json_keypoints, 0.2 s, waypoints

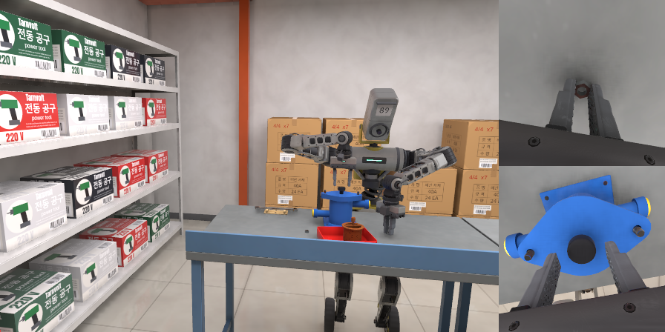R 380 -167 1034, 0 0 -100, 5 -100 0, 52. L 492 29 863, 0 0 -100, 75 66 0, 16. Base. Camera 2009 -240 1384, -96 -21 -17, -22 98 1
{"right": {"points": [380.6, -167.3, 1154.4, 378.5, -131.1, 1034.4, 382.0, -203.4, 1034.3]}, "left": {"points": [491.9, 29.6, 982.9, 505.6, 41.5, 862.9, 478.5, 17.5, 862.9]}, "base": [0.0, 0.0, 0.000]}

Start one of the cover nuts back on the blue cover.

{"right": {"points": [384.4, -171.5, 1164.3, 383.0, -145.4, 1044.3, 385.4, -197.4, 1044.2]}, "left": {"points": [491.4, 29.4, 1003.5, 499.0, 36.0, 883.5, 484.0, 22.7, 883.5]}}
